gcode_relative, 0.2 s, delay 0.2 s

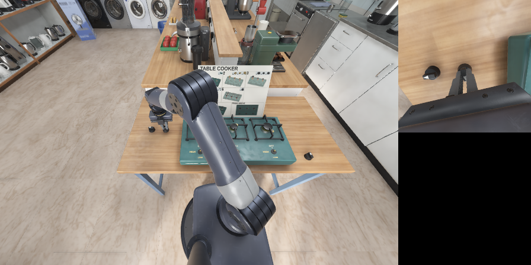R 484 352 41, 1 1 -100, 8 -100 -1, 11. Base. Head 0 55. Camera 14 155 655, 57 0 -82, 0 -100 0

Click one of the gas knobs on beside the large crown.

G91 G1 X-6.4 Y-6.4 Z23.0 A0.0 B0.0 C11.2 S0.5
